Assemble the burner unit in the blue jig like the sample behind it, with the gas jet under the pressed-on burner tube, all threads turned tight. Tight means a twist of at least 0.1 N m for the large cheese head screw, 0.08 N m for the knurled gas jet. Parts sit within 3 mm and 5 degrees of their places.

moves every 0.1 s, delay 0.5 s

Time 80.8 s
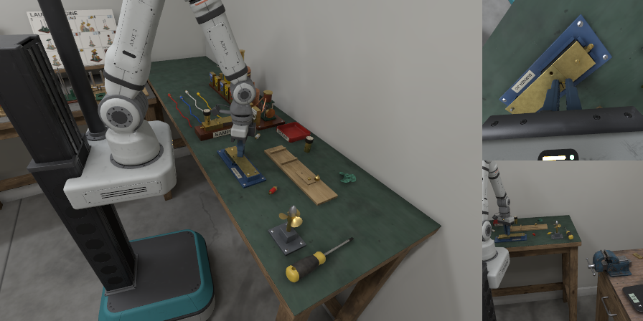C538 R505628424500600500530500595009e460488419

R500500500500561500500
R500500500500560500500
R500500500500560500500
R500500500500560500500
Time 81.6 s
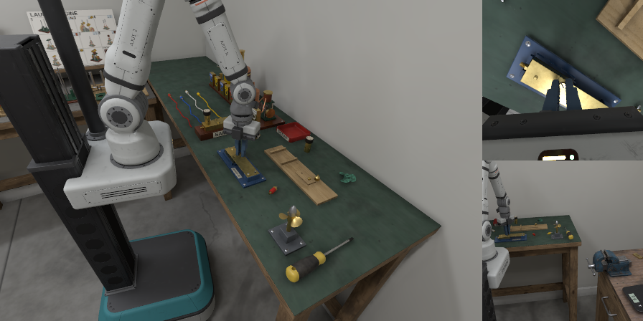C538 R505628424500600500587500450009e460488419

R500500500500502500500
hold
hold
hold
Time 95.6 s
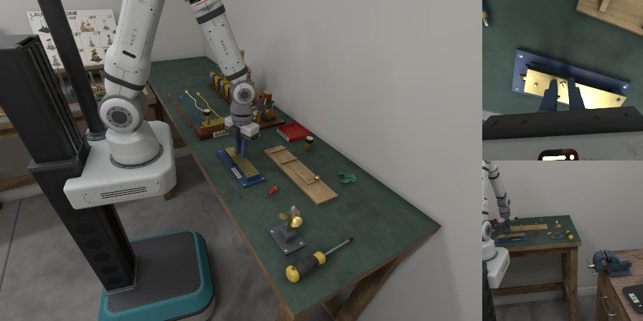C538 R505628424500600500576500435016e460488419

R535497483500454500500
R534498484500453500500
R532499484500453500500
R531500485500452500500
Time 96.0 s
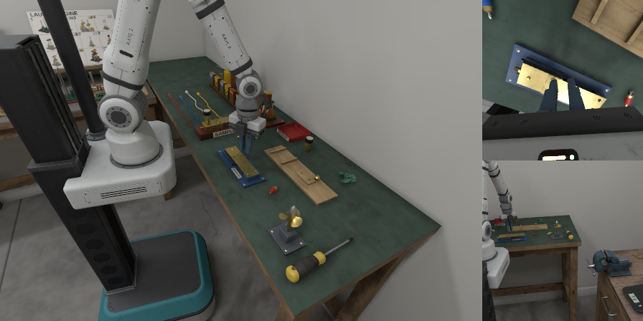C538 R511621421500600500588500452018e458487417

R532500485500452499500
R532500485500452499500
R533501484500452500500
R534503483499452500500
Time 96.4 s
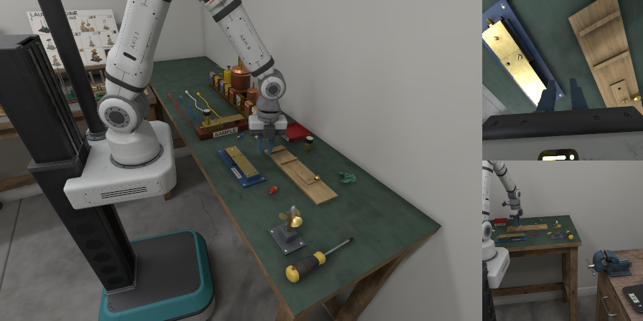C538 R526619414500600500599500516021e466490414

R536505483499454499500
R535507484500458499500
R528510486500466500500
R519513490500476500500
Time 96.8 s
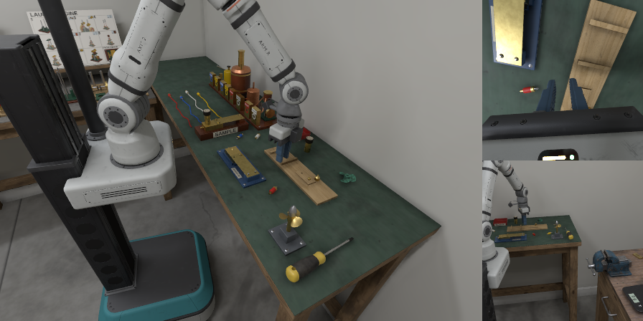C538 R540619407500600501565499576021e474495411

R510512495500487500500
R503509499500495499500
R500505500
hold
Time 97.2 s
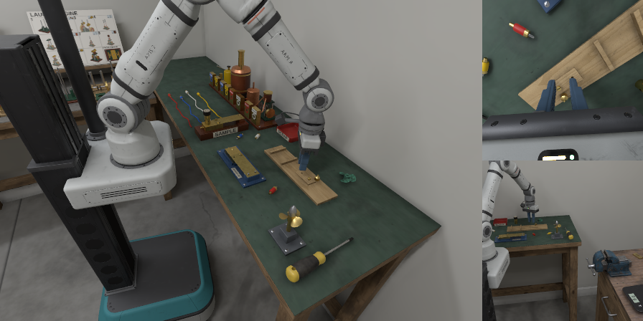C538 R555621400500600500503500600021e484502407

hold
R500502500
R500505501499500500500
R500508501
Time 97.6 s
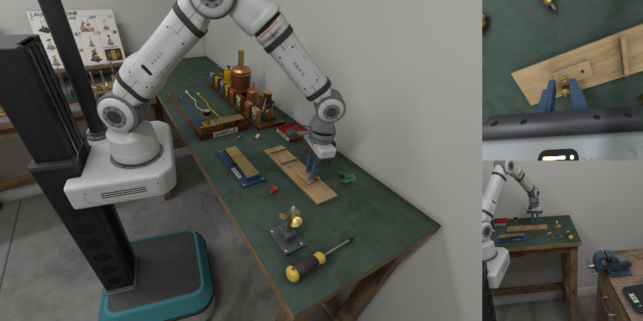C538 R560626397500600500479500598021e490507405

R499508500
R499506500
R500504500
hold
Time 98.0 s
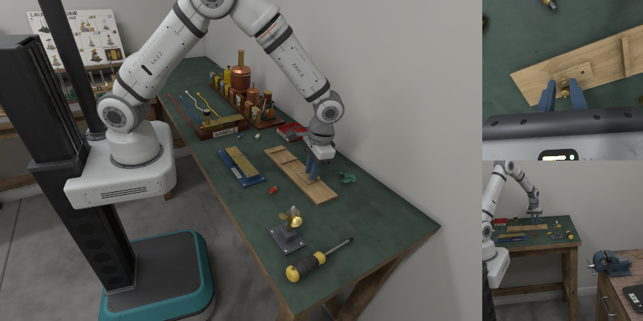C538 R560627397500600500479500598021e490507405

hold
R500499500500500500478
hold
hold
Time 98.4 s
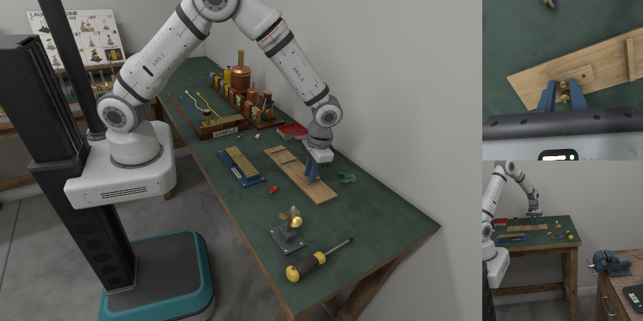C538 R560630397500600500479500598021e491509405

hold
hold
hold
R499493500
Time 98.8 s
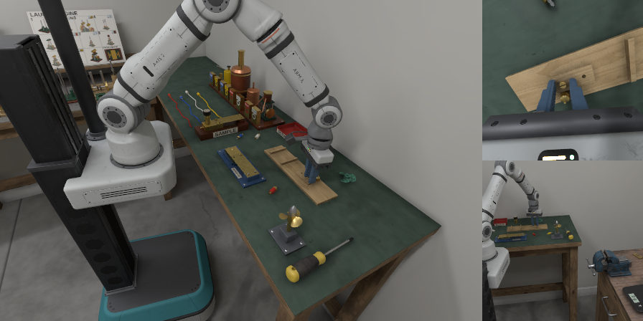C538 R560630397500600500479500598021e492509405

R497486501500497500500
R485478505500482500500
R471476511500466501500
R463480514500456501500
R461489515500451501500
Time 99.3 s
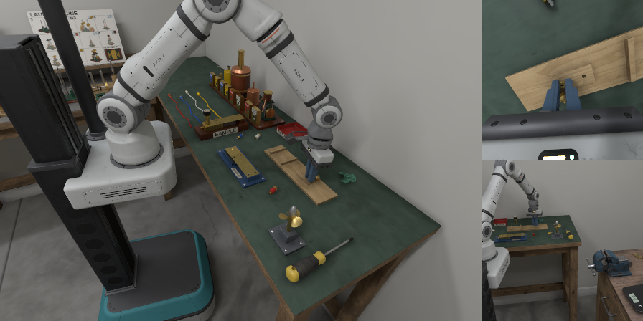C538 R560630397500600500479500598009e492509405

R462495514500449501500
R463497514500449501500
R464498514500449500500
R465500513501448500500
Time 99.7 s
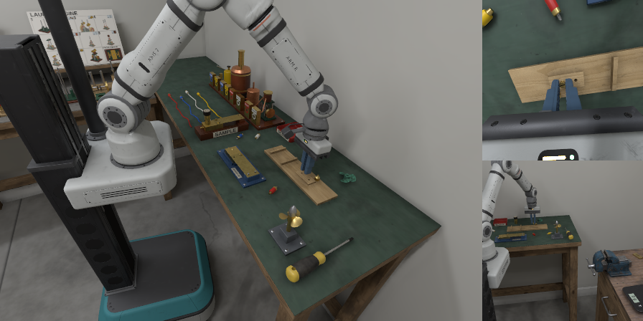C538 R554622399500600500455501589009e484502407

R465500513500448501500
R466500513500449501500
R464500514500449501500
R463501514500449500500
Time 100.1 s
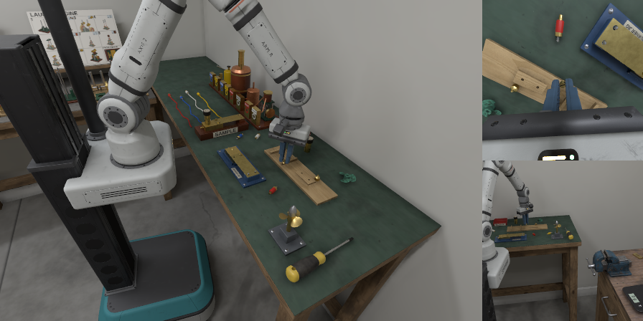C538 R538619406500600499407500536009e473494411

R461502515500450500500
R461503515501453501500
R467505512501463501500
R475507509500474500500
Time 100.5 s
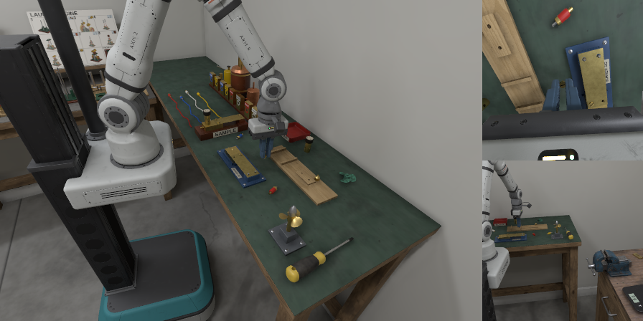C538 R523619412500600499408500461009e463489413

R486508506500485500500
R494508503
R499506500
R500502500500500500500
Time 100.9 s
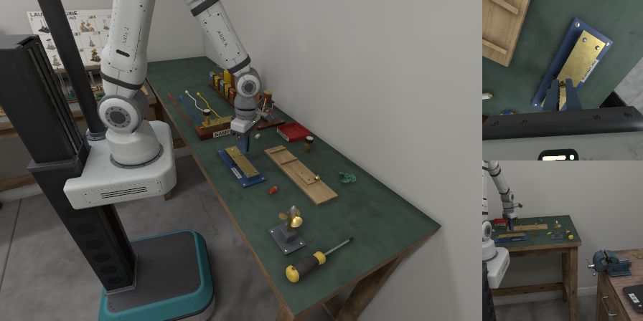C538 R506620418500600500458500409009e454485416

hold
hold
R500501499
R500503498
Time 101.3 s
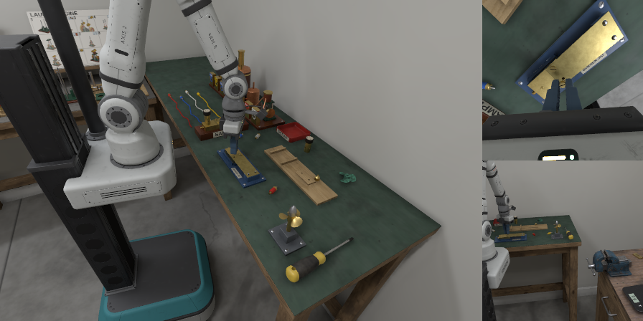C538 R499623421500600500482500402009e452484417

R500503499
R500503500
R500504500
R500504500
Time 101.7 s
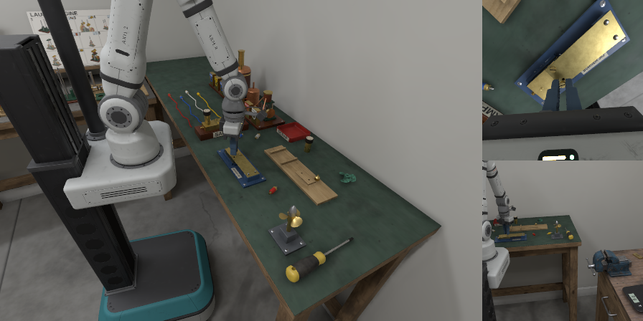C538 R499624421500600500483500402009e453485417

R501504500
R500503500
R500502500
hold
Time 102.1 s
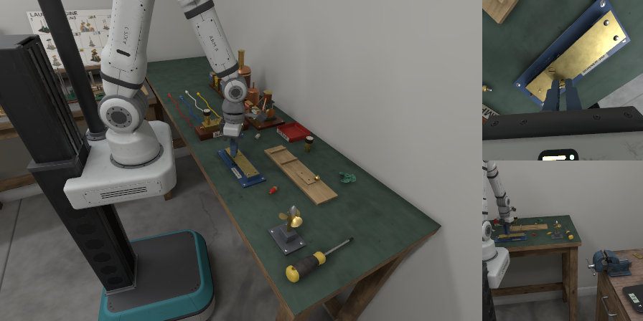C538 R499625421500600500482500402009e454485417

hold
R500501500500524500500
R500501500500549500500
R500501500500559500500
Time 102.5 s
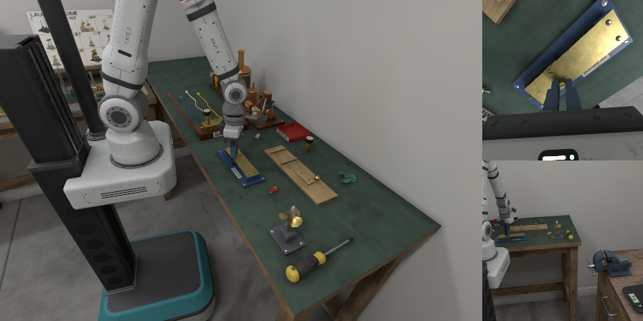C538 R499626421500600500482500402009e456486417

R500501500500560500500
R500501500500560500500
R500501500500560500500
R500501500500560500500
R500501500500560500500
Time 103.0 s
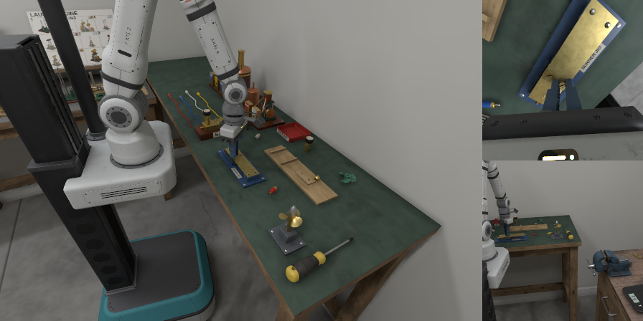C538 R499626421500600500450500413009e456486417

R500501500500561500500
R500501500500561500500
R500501500500560500500
R500501500500560500500
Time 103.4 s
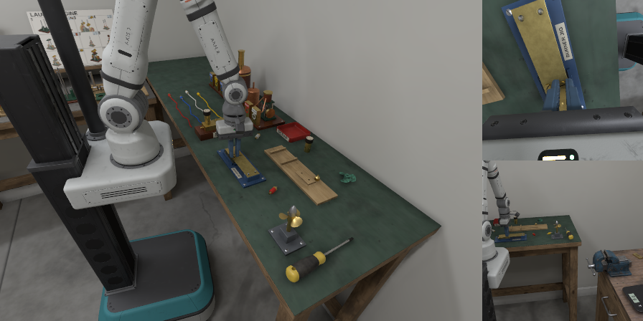C538 R499626421500600500401500483009e456486417

R499501500500560500500
R499501500500560500500
R499501500500560500500
R499501500500561500500
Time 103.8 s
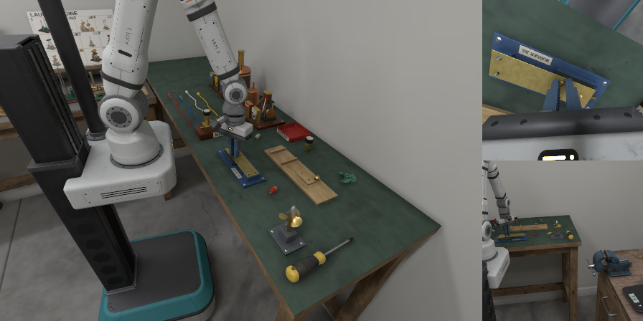C538 R499627421500600500425500566009e456486417

R499501500500561500500
R499501500500560500500
R500501501500560500500
R500501501500560500500
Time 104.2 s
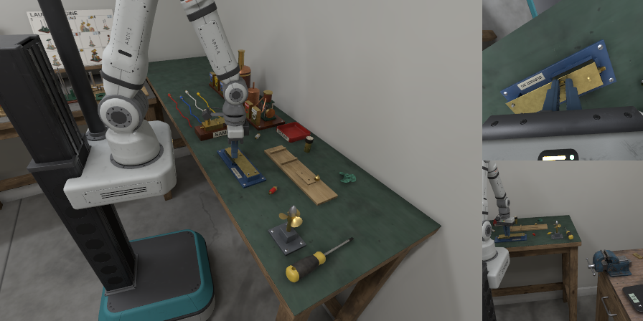C538 R499627421500600500502500600009e456486417

R500501501500560500500
R500501501500560499500
R500501501500561499500
R500501501500561499500
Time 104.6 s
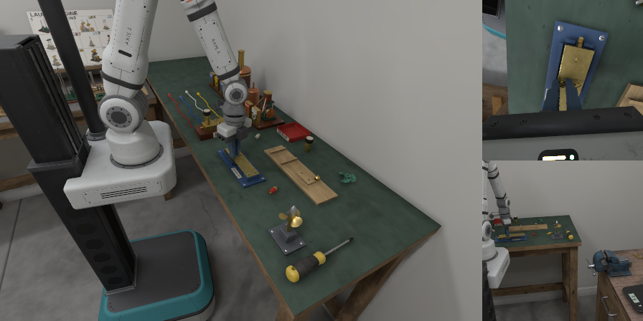C538 R499627421500600499579500561009e456486417

R500501501500560500500
R500501501500556500510
R500501500500540500505
R500500500500521500500
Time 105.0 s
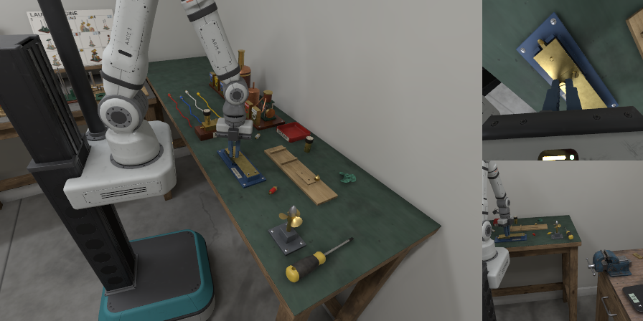C538 R499627421500600499598500478009e456486417

hold
R500500500500502499500
hold
hold
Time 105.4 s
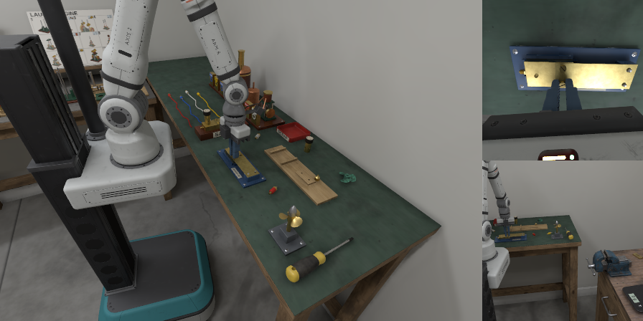C538 R499627421499600500547500412012e456486417

hold
hold
R500499500500475500500
R500499500500450500500
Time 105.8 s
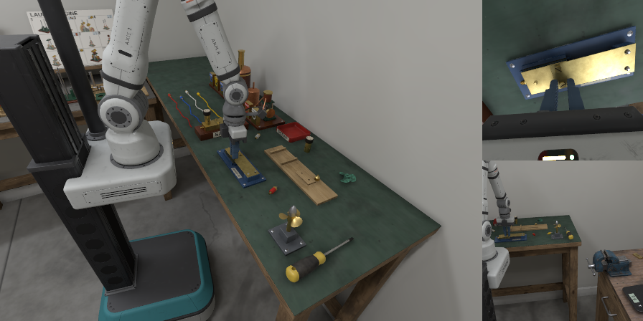C538 R499627421500600500529500404014e456486417

R500500500500441500500
R500500500500440501500
R500500500500440501500
R500500500500440500500
R500500500501440500500
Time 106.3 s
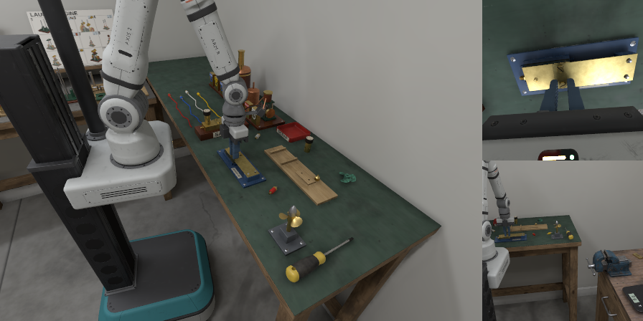C538 R499627421500600500551500414014e456486417

R500500500500439500500
R500500500500440500500
R500499500500440500500
R500499500500440500500
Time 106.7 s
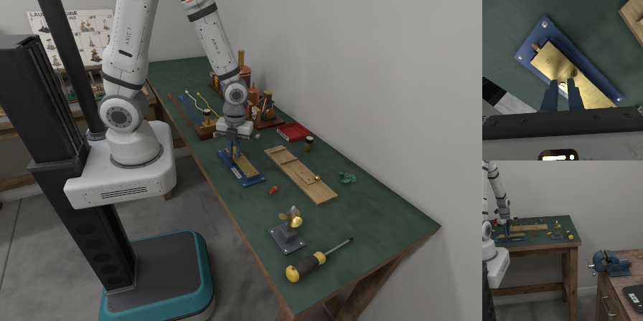C538 R499627421500600500599500485014e456486417

R500500500500440500500
R500500500500440500500
R500500500500440500500
R500500500500440500500
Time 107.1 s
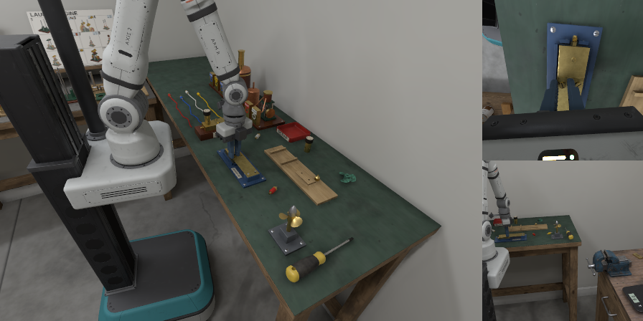C538 R499627421500600500573500568014e456486417

R500500500500440500500
R500499500500440500500
R500499500500439500500
R500500500500439500500
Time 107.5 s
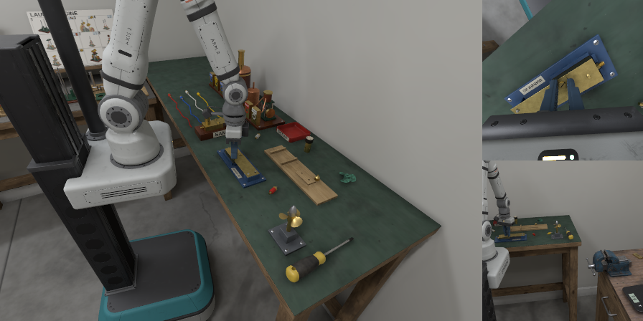C538 R499627421500600500493500600014e456486417

R500500500500440500500
R500500500500440500500
R499500500500440500500
R499500500500440500500
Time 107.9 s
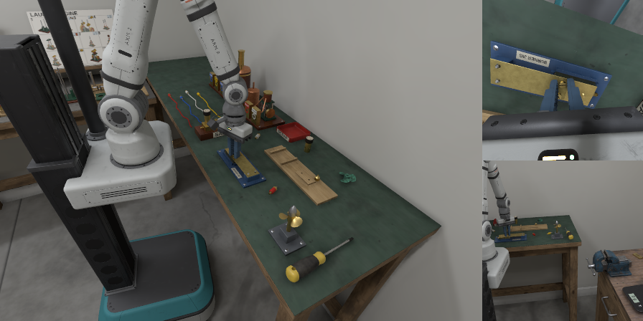C538 R499627421500600500418500558014e456486417

R500499500500440500500
R500499500500440500500
R500500500500443500486
R500500500500461500500
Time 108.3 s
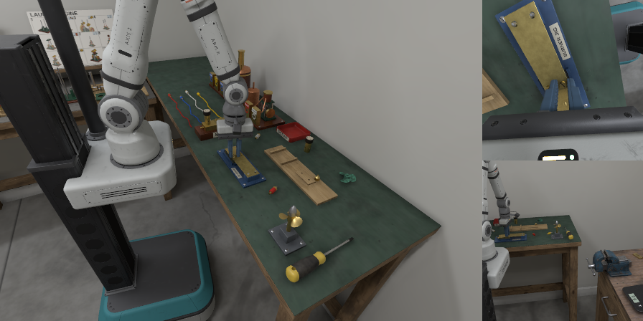C538 R499627421500600500404500472014e456486417

R500500500500480500500
hold
hold
hold
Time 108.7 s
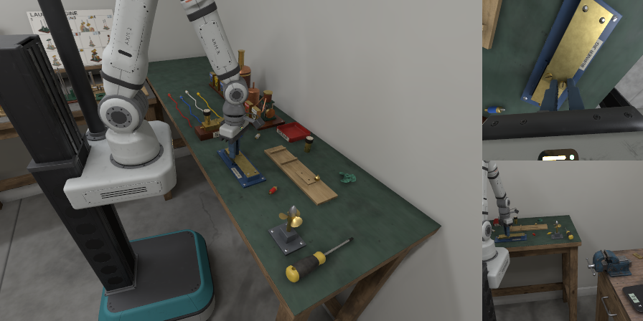C538 R499626421499600500461500408014e456486417

hold
hold
R500500500500524499500
R500500500500549499500
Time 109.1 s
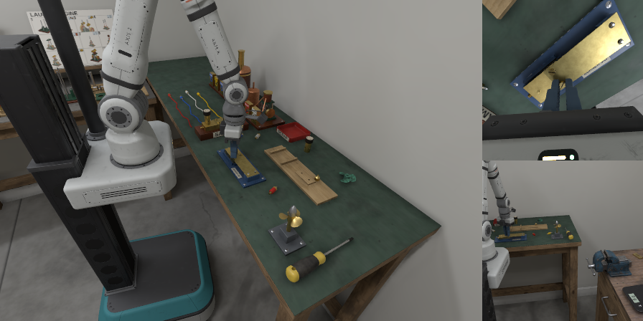C538 R499626421499600500487500401009e456486417

R500500500500559500500
R500500500500560500500
R500500500500560500500
R500500500500560500500
R500500500500560500500
R500500500500560500500
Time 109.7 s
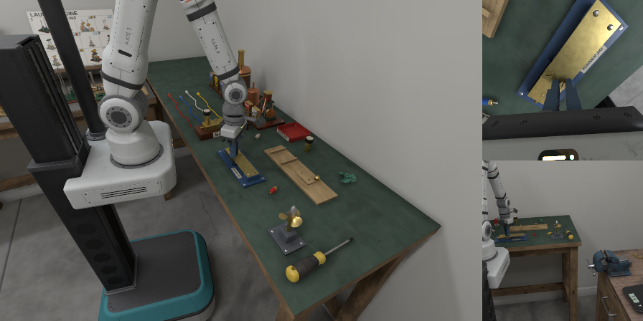C538 R499627421500600500454500411009e456486417

R500500500500560500500
R500500500500560500500
R500500500500560500500
R500500500500561500500
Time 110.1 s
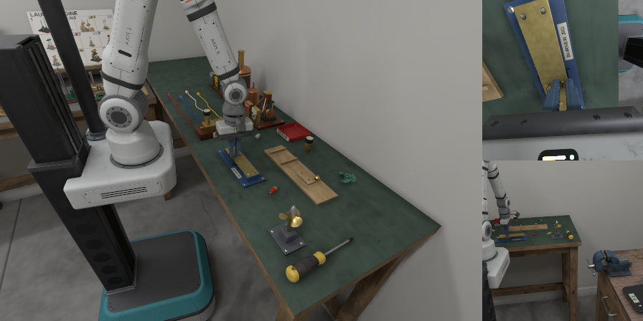C538 R499627421500600500402500479009e456486417

R500500500500561500500
R500500500500560500500
R500500500500560500500
R500500500500560500500
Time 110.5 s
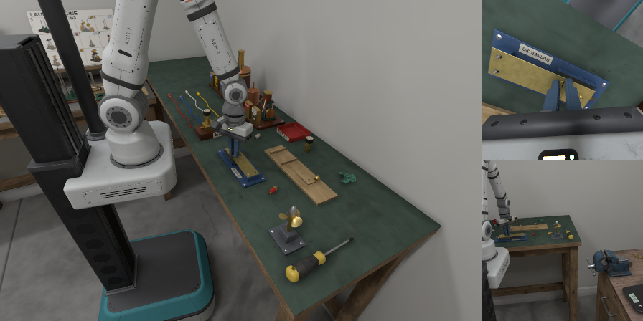C538 R499627421500600500422500563009e456486417

R500500500500560500500
R500500500500560500500
R500500500500560500500
R500500500500560500500
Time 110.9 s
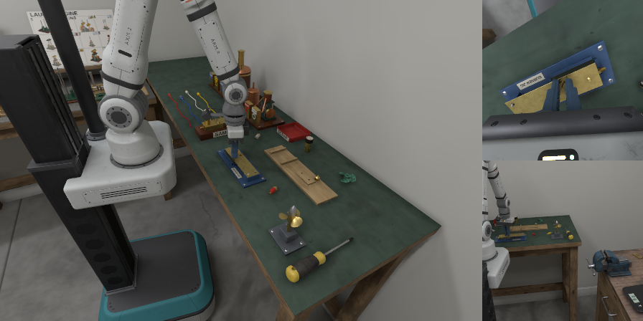C538 R499627421500600500501500600009e456486417

R500500500500560500500
R500500500500560500500
R500500500500561500500
R500500500500561500500
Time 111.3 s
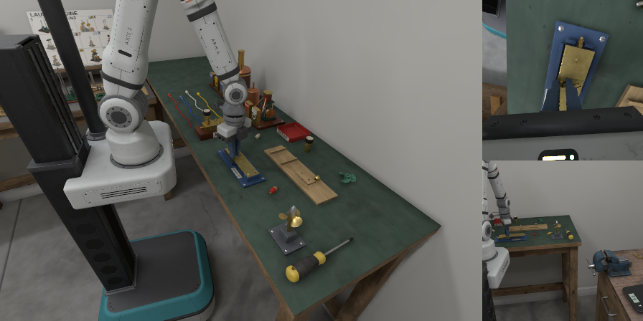C538 R499627421500600500578500562009e456486417

R500500500500560500500
R500500500500556500510
R500500500500539500505
R500500500500520500500
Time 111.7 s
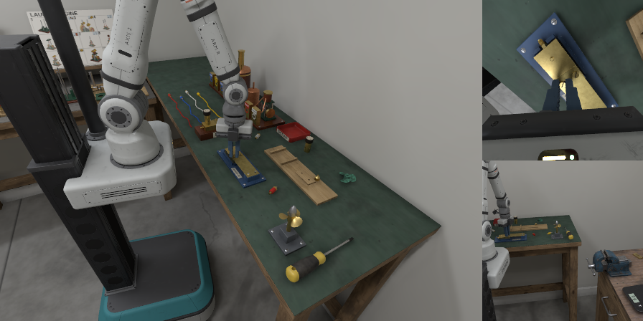C538 R499627421500600500598500479009e456486417

R500500500500508500500
hold
hold
hold
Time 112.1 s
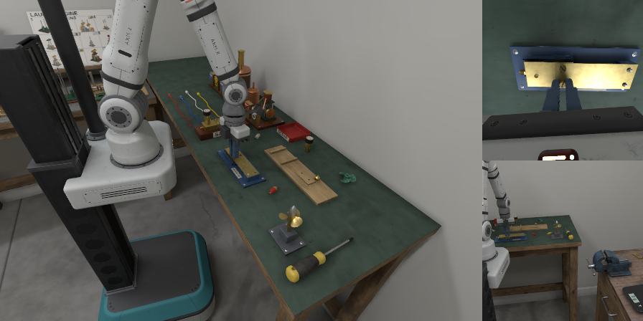C538 R499627421500600500546500411010e456486417

hold
R500500500500475500500
R500500500500450500500
R500500500500440500500
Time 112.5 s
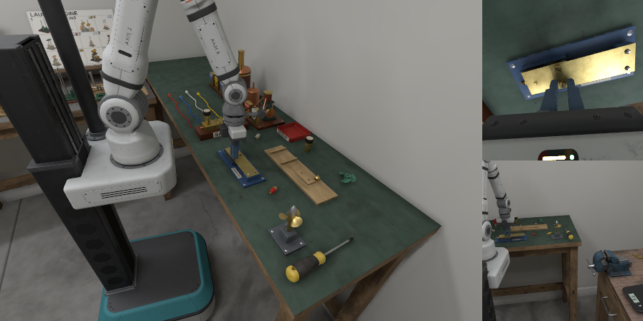C538 R499627421500600500529500404014e456486417

R500500500500440500500
R500500500500440500500
R500500500500440500500
R500500500500440500500
R500500500500440500500
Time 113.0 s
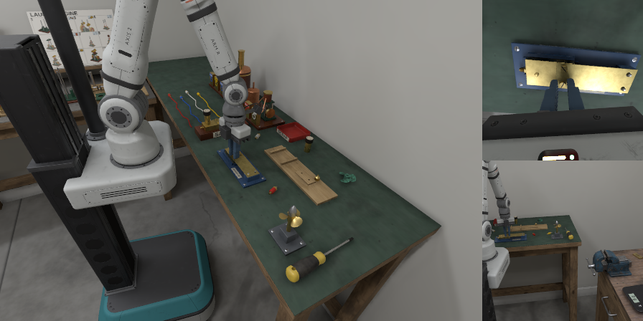C538 R499627421500600500569500428014e456486417

R500500500500440500500
R500500500500440500500
R500499500500440500500
R500499500500440500500
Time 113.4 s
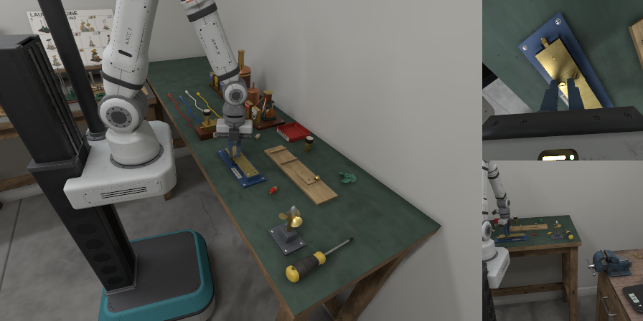C538 R499627421500600500600500508014e456486417

R500500500500440500500
R500500500500440500500
R500500500500440500500
R500500500500440500500
